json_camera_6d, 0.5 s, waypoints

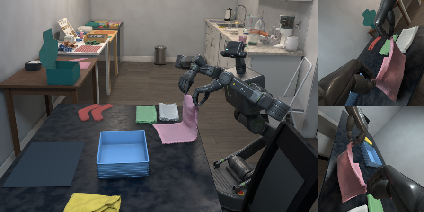R 170 -90 1985, -24 93 27, -52 11 -84, 0, tips 15 42 123, 22 57 127, 4 53 124, -13 50 121, -28 52 109. L 226 -13 1796, -26 91 34, 87 37 -32, 1, tips 15 -40 124, 21 -56 125, 4 -55 125, -12 -51 122, -28 -53 109. Base. Camera 1632, 2 -93 -37
{"right": {"position": [0.170, -0.090, 1.985], "rotation": [0.818, 0.340, -0.464, -0.524, 0.110, -0.844], "gripper": 0.000, "thumb": [0.015, 0.042, 0.123], "index": [0.022, 0.057, 0.127], "middle": [0.004, 0.053, 0.124], "ring": [-0.013, 0.050, 0.121], "little": [-0.028, 0.052, 0.109]}, "left": {"position": [0.226, -0.013, 1.796], "rotation": [0.419, -0.210, 0.884, 0.871, 0.369, -0.325], "gripper": 0.001, "thumb": [0.015, -0.040, 0.124], "index": [0.021, -0.056, 0.125], "middle": [0.004, -0.055, 0.125], "ring": [-0.012, -0.051, 0.122], "little": [-0.028, -0.053, 0.109]}, "base": [0.000, 0.000, 0.000]}

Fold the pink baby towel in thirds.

{"right": {"position": [0.210, -0.048, 2.013], "rotation": [0.843, 0.246, -0.478, -0.532, 0.254, -0.808], "gripper": 0.000, "thumb": [0.016, 0.050, 0.121], "index": [0.021, 0.049, 0.124], "middle": [0.004, 0.053, 0.123], "ring": [-0.013, 0.049, 0.121], "little": [-0.028, 0.052, 0.109]}, "left": {"position": [0.265, 0.029, 1.825], "rotation": [0.443, -0.287, 0.849, 0.892, 0.234, -0.387], "gripper": 0.000, "thumb": [0.016, -0.047, 0.121], "index": [0.021, -0.051, 0.123], "middle": [0.004, -0.055, 0.124], "ring": [-0.012, -0.053, 0.122], "little": [-0.028, -0.055, 0.109]}, "base": [0.000, 0.000, 0.000]}
